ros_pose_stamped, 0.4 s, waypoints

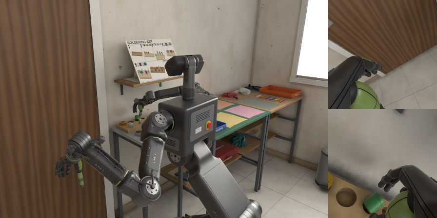R 643 -221 84, 26 -2 -96, 94 -21 26, 52, tips 15 13 124, 23 80 126, 6 80 125, -10 40 66, -21 39 60. L 156 570 124, 0 0 -100, -100 0 0, 96, tips 15 12 123, 21 -106 124, 4 -106 125, -13 -107 122, -28 -104 102. Base. Camera -716 1004 711, 63 -71 -31, -75 -67 0
right_pose: {position: {x: 0.6426, y: -0.2208, z: 0.0842}, orientation: {x: 0.773, y: 0.620, z: 0.097, w: 0.092}}
right_gripper: {position: 0.0518}
right_thumb: {thumb_x: 0.0149, thumb_y: 0.0134, thumb_z: 0.1245}
right_index: {index_x: 0.0234, index_y: 0.0803, index_z: 0.1256}
right_middle: {middle_x: 0.0061, middle_y: 0.0799, middle_z: 0.1255}
right_ring: {ring_x: -0.0098, ring_y: 0.0403, ring_z: 0.0660}
right_little: {little_x: -0.0214, little_y: 0.0394, little_z: 0.0599}
left_pose: {position: {x: 0.1564, y: 0.5697, z: 0.1240}, orientation: {x: 0.707, y: -0.707, z: 0.001, w: 0.001}}
left_gripper: {position: 0.0960}
left_thumb: {thumb_x: 0.0150, thumb_y: 0.0120, thumb_z: 0.1231}
left_index: {index_x: 0.0211, index_y: -0.1056, index_z: 0.1242}
left_middle: {middle_x: 0.0040, middle_y: -0.1062, middle_z: 0.1253}
left_ring: {ring_x: -0.0126, ring_y: -0.1069, ring_z: 0.1215}
left_little: {little_x: -0.0281, little_y: -0.1044, little_z: 0.1022}
base: {forward: 0.0000, left: 0.0000, turn_left: 0.000}

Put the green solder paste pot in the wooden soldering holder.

right_pose: {position: {x: 0.6480, y: -0.2066, z: 0.0792}, orientation: {x: 0.744, y: 0.654, z: 0.136, w: 0.008}}
right_gripper: {position: 0.0516}
right_thumb: {thumb_x: 0.0150, thumb_y: 0.0135, thumb_z: 0.1245}
right_index: {index_x: 0.0234, index_y: 0.0805, index_z: 0.1256}
right_middle: {middle_x: 0.0061, middle_y: 0.0800, middle_z: 0.1254}
right_ring: {ring_x: -0.0100, ring_y: 0.0398, ring_z: 0.0656}
right_little: {little_x: -0.0208, little_y: 0.0395, little_z: 0.0599}
left_pose: {position: {x: 0.1565, y: 0.5697, z: 0.1241}, orientation: {x: 0.707, y: -0.707, z: 0.000, w: 0.000}}
base: {forward: 0.0000, left: 0.0002, turn_left: 0.000}
